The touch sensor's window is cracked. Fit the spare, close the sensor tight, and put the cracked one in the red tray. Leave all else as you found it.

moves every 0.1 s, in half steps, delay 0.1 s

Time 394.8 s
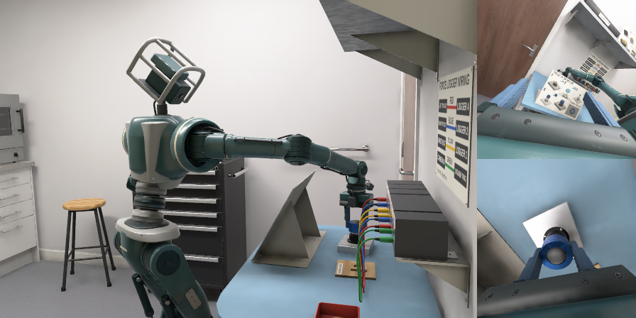C507 R604615623500600500559500420053e546537581 L470536740589507456461463416110e380588734

R498504501500610500500
R498502501500612500500
R498502501502610499500
R499502503502612499500e501490502
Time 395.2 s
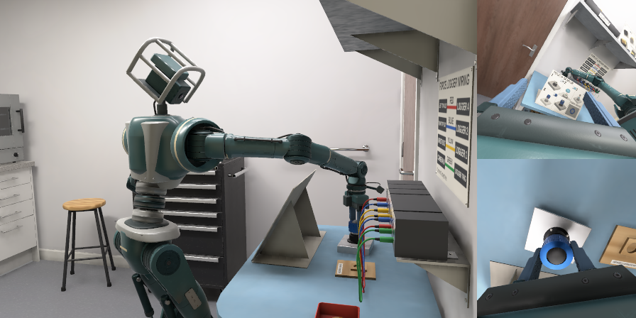C507 R604616623501600500494500400053e546537581 L470536740589507456461463416110e380588734

R499502503503612501500
R499502503503610501500
R499502503503610501500
R499502503503612501500
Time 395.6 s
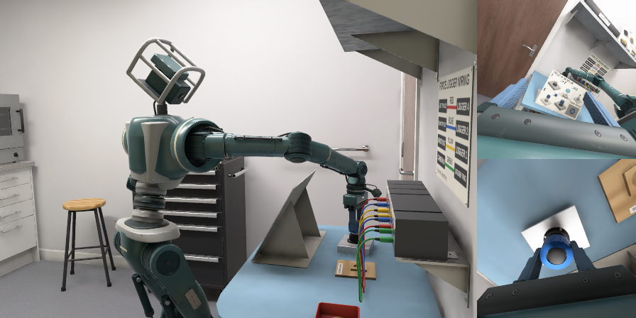C507 R604616623500600499424500435053e546535582 L470536740589507456461463416110e380588734

R499502503502610499500
R501502502502610499500
R501500502502604499500
R501500502502566499500
